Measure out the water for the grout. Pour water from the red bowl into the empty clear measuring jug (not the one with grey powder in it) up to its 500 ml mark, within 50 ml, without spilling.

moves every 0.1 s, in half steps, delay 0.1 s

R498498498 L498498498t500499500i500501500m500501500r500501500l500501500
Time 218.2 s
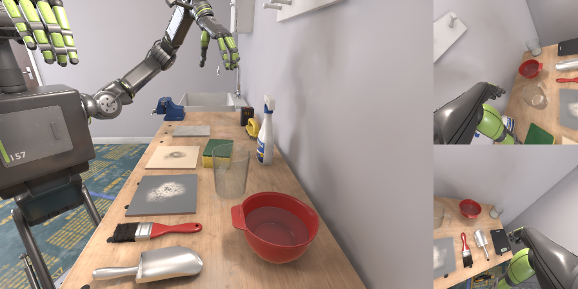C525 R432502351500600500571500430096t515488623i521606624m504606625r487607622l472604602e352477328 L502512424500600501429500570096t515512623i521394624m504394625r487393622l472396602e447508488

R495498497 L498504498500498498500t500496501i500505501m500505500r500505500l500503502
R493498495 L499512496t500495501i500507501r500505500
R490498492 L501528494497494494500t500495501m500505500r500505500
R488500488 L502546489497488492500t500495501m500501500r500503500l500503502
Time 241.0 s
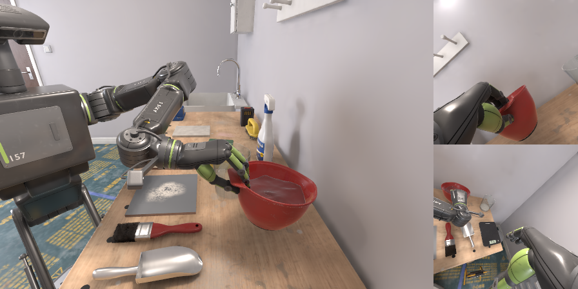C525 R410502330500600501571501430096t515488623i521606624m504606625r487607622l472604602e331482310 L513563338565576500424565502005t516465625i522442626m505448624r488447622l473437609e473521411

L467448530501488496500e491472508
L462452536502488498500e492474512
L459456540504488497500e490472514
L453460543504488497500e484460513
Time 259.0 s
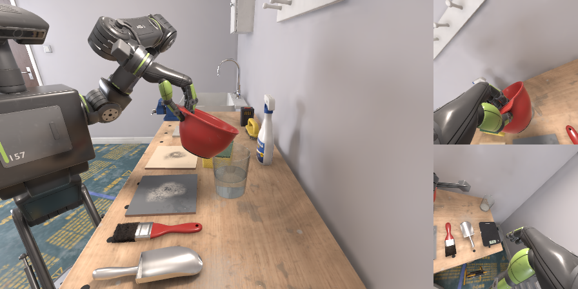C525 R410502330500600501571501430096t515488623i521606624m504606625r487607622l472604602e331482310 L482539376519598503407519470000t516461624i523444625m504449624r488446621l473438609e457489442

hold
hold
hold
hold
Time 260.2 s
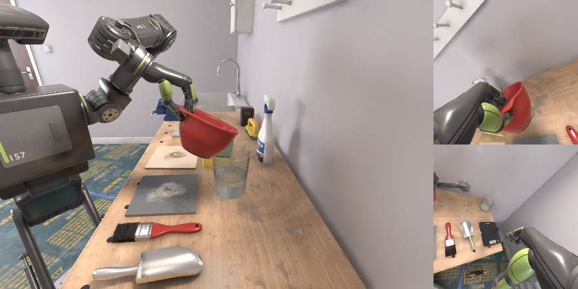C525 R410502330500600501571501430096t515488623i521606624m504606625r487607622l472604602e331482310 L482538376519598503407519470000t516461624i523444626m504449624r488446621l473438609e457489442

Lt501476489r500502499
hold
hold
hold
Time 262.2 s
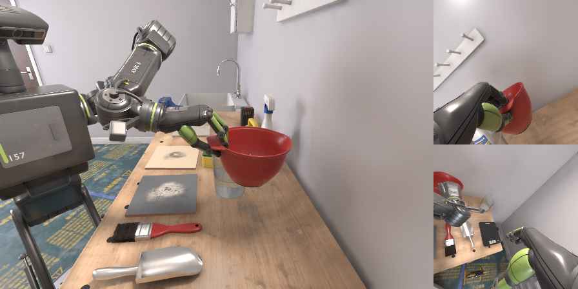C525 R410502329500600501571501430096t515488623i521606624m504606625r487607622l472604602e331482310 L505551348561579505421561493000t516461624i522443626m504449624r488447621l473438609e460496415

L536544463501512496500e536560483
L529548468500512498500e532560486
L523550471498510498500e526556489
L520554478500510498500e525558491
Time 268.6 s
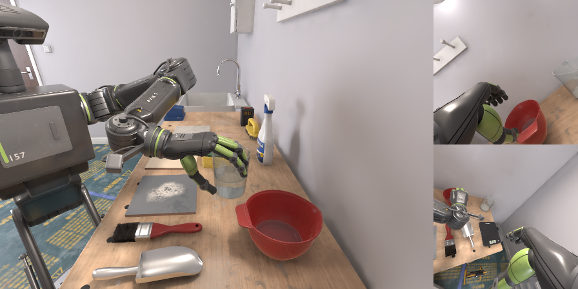C525 R410502330500600501571501430096t515488623i521606624m504606625r487607622l472604602e331482310 L507560337562578493423563510063t515492624i521415625m503414625r488414621l472412609e474518415

hold
hold
hold
hold
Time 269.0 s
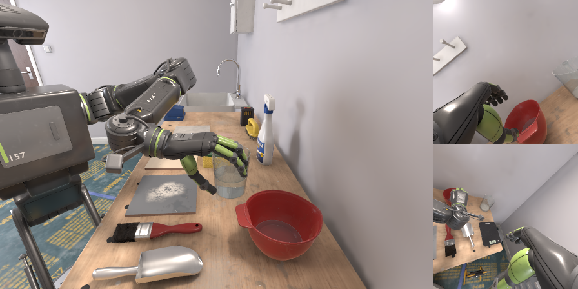C525 R410502330500600501571501430096t515488623i521606624m504606625r487607622l472604602e331482310 L506560337562578493423563510063t515492624i521415625m503414625r488414621l472412609e474518415

done
